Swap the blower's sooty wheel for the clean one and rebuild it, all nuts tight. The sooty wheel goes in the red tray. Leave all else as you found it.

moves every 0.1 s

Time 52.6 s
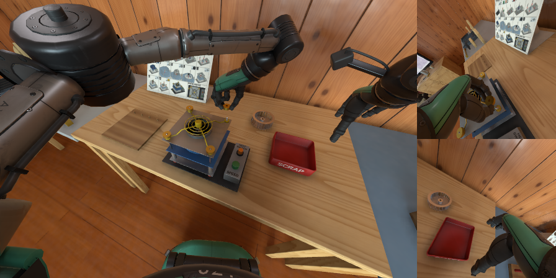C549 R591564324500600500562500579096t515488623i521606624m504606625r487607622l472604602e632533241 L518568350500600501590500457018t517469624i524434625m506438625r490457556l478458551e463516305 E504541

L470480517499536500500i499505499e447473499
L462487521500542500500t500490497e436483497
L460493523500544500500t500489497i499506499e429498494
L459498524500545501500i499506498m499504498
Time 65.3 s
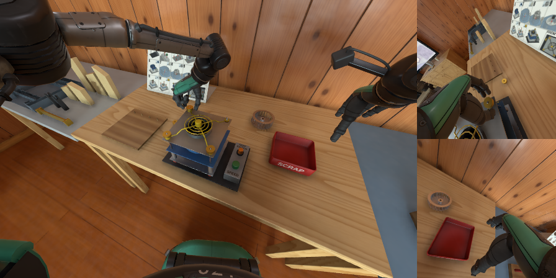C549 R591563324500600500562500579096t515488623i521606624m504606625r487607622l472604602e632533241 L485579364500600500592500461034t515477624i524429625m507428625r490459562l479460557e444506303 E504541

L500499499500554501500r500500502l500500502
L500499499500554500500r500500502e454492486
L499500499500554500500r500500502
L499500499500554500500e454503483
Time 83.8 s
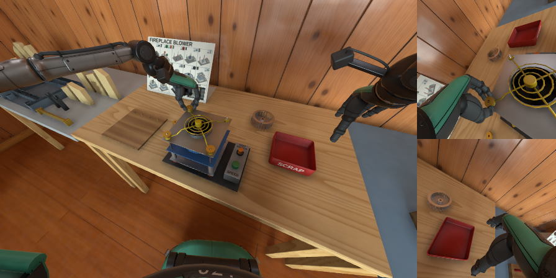C549 R591564324500600500562500579096t515488623i521606624m504606625r487607622l472604602e632533242 L485579364499600499413499450018t514470624i525437626m506438625r491460559l479460554e406525293 E504541

L500498500500458499500t504484495r500499498l500499498
L501499500500458499500
L501499500500457499500
L501499500500454500500m499505498r499499499l500499499
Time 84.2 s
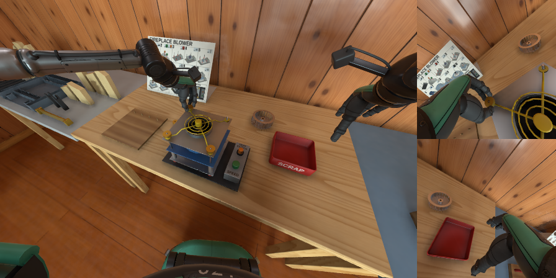C549 R591563324500600500562500579096t515488623i521606624m504606625r487607622l472604602e632533242 L485578363500600499468499405018t515470624i525437626m506438625r491459557l479459552e406517292 E504541

L501499500500449500500
L501499500500446500500
L501499501500445500500r500499499
L501499501500444500500e548496520
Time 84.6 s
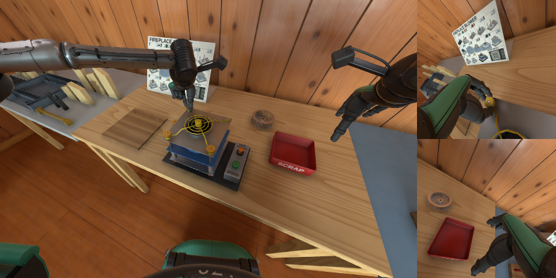C549 R591563324500600500562500579096t515488623i521606624m504606625r487607622l472604602e632533242 L485578364501600500545500411018t514471624i524438626m505439625r490458556l478459551e419515300 E504541

L501499501500444500500
L501500501499444500500
L501500500499445500500e552505512
L501500500499445500500t506482495r500499499e553500507
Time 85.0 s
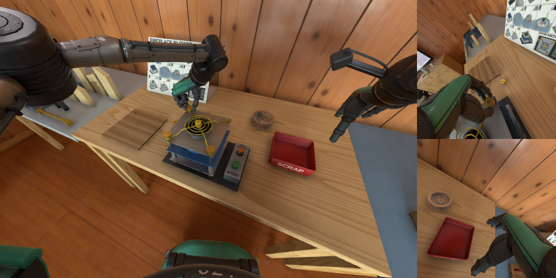C548 R591564324500600500562500579096t515488623i521606624m504606625r487607622l472604602e632533242 L485579364500600501593500462018t513471624i524438626m505439625r490458556l478459551e439517306 E504541

L501500501499445500500
L501500501499449500500e545514501
L500501500499456499500t508482495e540507498
L500501500499462499500e541502495
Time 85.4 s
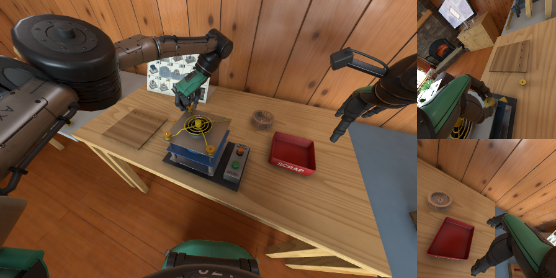C549 R591564324500600500562500579096t515488623i521606624m504606625r487607622l472604602e632533242 L485578364499600500591501541018t513471624i524438626m505438624r490457556l478459551e458520307 E504541

L500500501499473499500e534502494
L501499501500487499500
hold
hold
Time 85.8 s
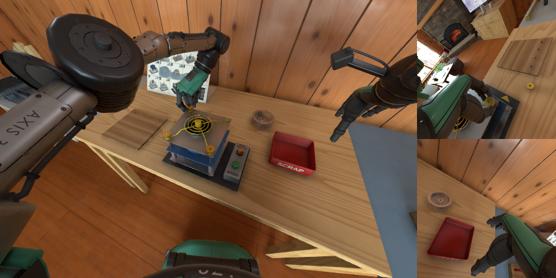C549 R591563324500600500562500579096t515488623i521606624m504606625r487607622l472604602e632533242 L485578364499600500582501557018t514470624i524437626m505438625r490457556l478459551e466520305 E504541

Lt506484495m500504498
Lt503492498i499505498m500502499
Lt500501500i500499500m500501500
L500500501499501499500m500499500
L500500500499504499500t500502500i500499500m500498500
L500501500499510499500t501502500i500498500m500498500e489495501
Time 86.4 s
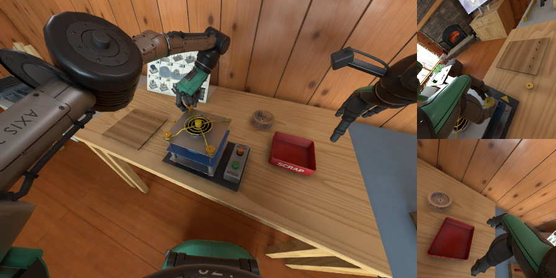C549 R591564324500600500562500579096t515488623i521606624m504606625r487607622l472604602e632533242 L485578364499600500585501553022t513473624i524435626m505436625r490457556l478459551e466520305 E504541

L500501500499518500500t501503500i500497500m500497500
L500500500500533500500t501506500i500493500m500494500r500501502l501502502e471483501
L501499499500547500500t501504500i499494499m501494500r500502506l500502505
L501498499500553500500t501502500i499497499m501497500r500501504l500502505
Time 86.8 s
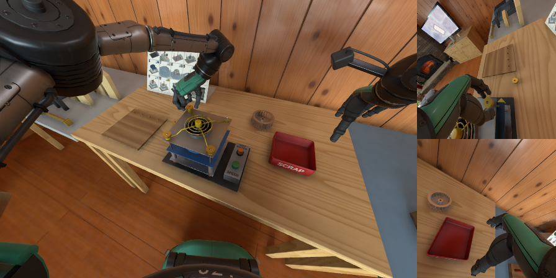C549 R591564324500600500562500579096t515488623i521606624m504606625r487607622l472604602e632533241 L485578364500600500599500511033t514477624i524430626m505430625r490459558l479460553e455513305 E504541

L500499499500554501500m501499500r500501507e461474492
L500499499500555501500
L500500498499555500500r500501505l501500502e457482488
L501500499499554500500
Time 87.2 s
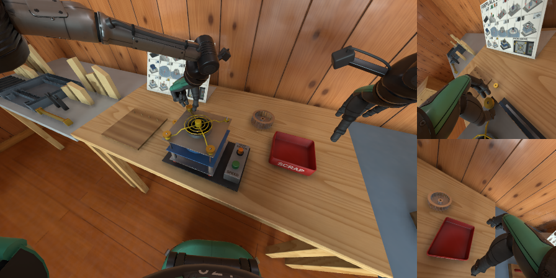C549 R591563324500600500562500579096t515488623i521606624m504606625r487607622l472604602e632533241 L485578364500600499568500427033t515478624i524429625m506429625r490460565l479461557e437503301 E504541

L500500499500554500500e453495485
L499500499500554500500l500500502
L499500499500553500500e455506483
L499500500500550500500
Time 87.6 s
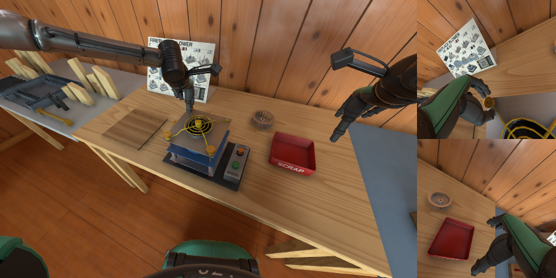C549 R591564324500600500562500579096t515488623i521606624m504606625r487607622l472604602e632533242 L485578364499600500495500400033t515478624i524429625m506429625r490460566l479461559e418503295 E504541

L499499500500547500500
L499501500500544499500
L499501501500541499500
L499500502500539500500
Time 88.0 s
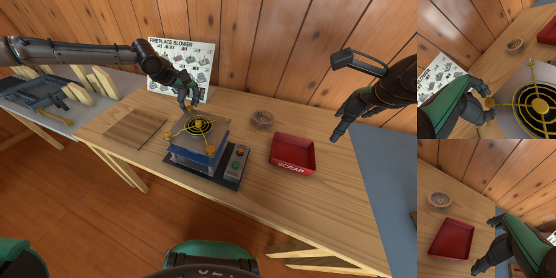C549 R591564324500600500562500579096t515488623i521606624m504606625r487607622l472604602e632533242 L485578364499600501435500424033t515478624i524429625m506429625r490460566l479461559e407511291 E504541

L499500501499540500500e493540506
L499501501499542500500e500550511
L498503500498545500500e512544514
L499501500498549500500
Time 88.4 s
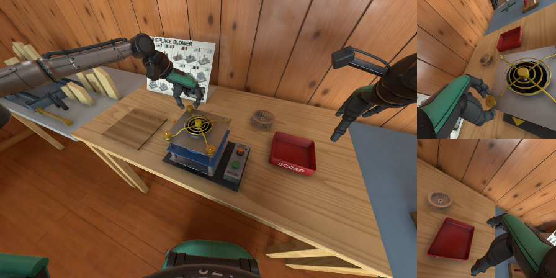C549 R591563324500600500562500579096t515488623i521606624m504606625r487607622l472604602e632533241 L485578364499600501405499470033t515478624i524429625m506429625r490460566l479461559e408527295 E504541

L500502499499553500500
L502502499499555500500
L502501499499554501500e560500522
L501501499499549501500
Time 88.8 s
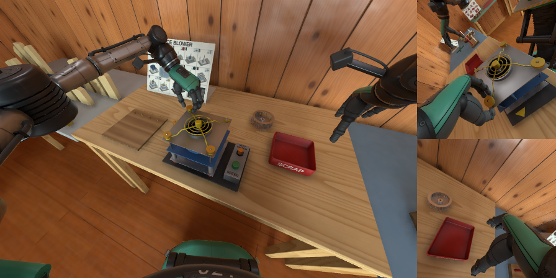C549 R591564324500600500562500579096t515488623i521606624m504606625r487607622l472604602e632533242 L485579364500600500412500547033t515478624i524429625m506429625r490460566l479461559e428532305 E504541

L501500499500544501500
L501499498500530501500
L501499498499512502500
hold
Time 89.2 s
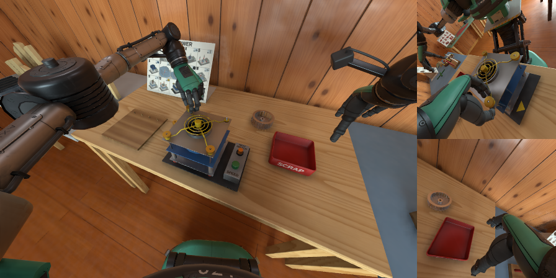C549 R591564324500600500562500579096t515488623i521606624m504606625r487607622l472604602e632533242 L485578364500600500440500580033t515478624i524429625m506429625r490460566l479461559e447531308 E504541

L499500500500500501500
Lt500498500i500501500m500501500
Lt500495500i500504500m500505500
Li500504500
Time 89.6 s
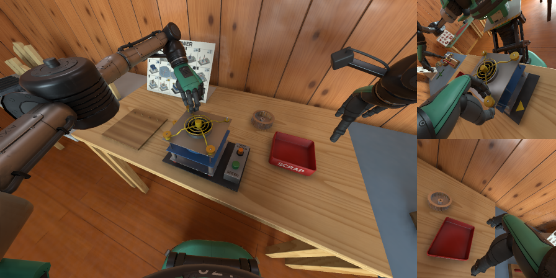C549 R591564324500600500562500579096t515488623i521606624m504606625r487607622l472604602e632533241 L485578364500600500440500580028t515475624i524431625m506432625r490460566l479461559e448531308 E504541

L500499499t500496500i500504500m500505500
L500499499500499500500t500496500i500505500m500505500
Lt500496500m500505500
L500500500500498500500t500501500i500505500m499500500
